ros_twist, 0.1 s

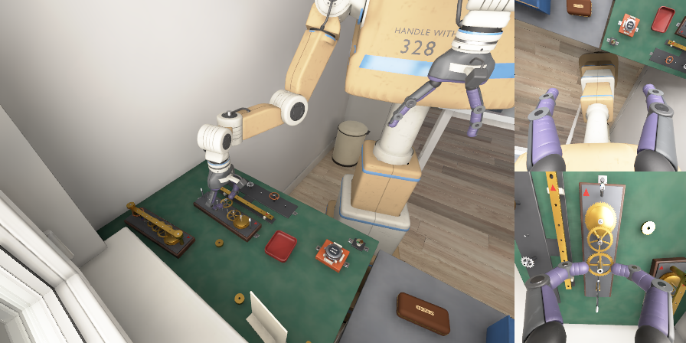R 377 -497 900, 0 0 -100, 94 -34 0, 30, tips 0 -24 130, 0 23 130. L 283 -29 1191, 0 0 -100, 0 -100 0, 126, tips 0 75 146, 0 -74 147. Base. Camera 822 -237 1448, -73 -25 -64, -31 95 -2

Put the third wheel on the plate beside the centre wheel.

right_twist: {linear: {x: -0.009, y: 0.005, z: -0.010}, angular: {x: 0.00, y: 0.00, z: 0.00}}
right_gripper: {position: 0.015}
right_thumb: {thumb_x: 0.000, thumb_y: 0.000, thumb_z: 0.000}
right_index: {index_x: 0.000, index_y: 0.000, index_z: 0.000}
left_twist: {linear: {x: 0.000, y: 0.000, z: 0.000}, angular: {x: 0.00, y: 0.00, z: 0.00}}
left_gripper: {position: 0.126}
left_thumb: {thumb_x: 0.000, thumb_y: 0.000, thumb_z: 0.000}
left_index: {index_x: 0.000, index_y: 0.000, index_z: 0.000}
cmd_vel: {linear: {x: 0.000, y: 0.000}, angular: {z: 0.00}}
